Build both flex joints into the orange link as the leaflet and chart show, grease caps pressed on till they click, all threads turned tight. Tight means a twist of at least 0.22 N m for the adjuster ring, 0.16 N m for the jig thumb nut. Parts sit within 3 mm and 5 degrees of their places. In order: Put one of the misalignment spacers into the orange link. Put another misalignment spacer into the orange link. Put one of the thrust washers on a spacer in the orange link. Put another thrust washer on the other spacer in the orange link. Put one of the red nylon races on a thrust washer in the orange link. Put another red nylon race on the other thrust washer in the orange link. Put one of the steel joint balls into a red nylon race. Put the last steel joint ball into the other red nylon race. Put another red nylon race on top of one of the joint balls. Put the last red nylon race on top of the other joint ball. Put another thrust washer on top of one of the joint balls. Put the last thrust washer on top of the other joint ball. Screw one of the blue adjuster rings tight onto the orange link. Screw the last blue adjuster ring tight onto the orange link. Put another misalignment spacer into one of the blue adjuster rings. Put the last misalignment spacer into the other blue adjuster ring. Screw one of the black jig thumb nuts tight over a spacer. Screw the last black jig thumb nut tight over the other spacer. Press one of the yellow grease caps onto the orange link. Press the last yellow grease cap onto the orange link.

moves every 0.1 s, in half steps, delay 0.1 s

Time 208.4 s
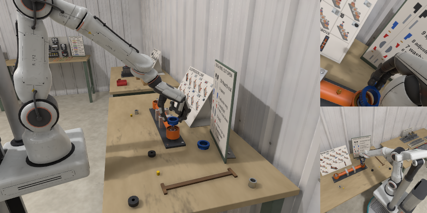C522 R512605468500600500600500504049t522531676i534600678m509602678r486560579l469560572e403482421

R497530499
R497528499
R499520498
R499514498
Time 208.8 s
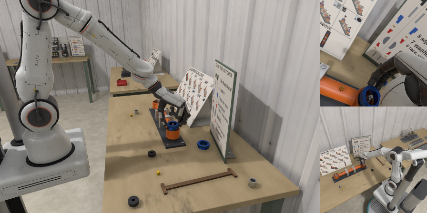C522 R512611467500600500600500504049t522531676i534600678m509602678r486560579l469560572e407483423

hold
hold
R499502498500514500500
R499502498500530500500
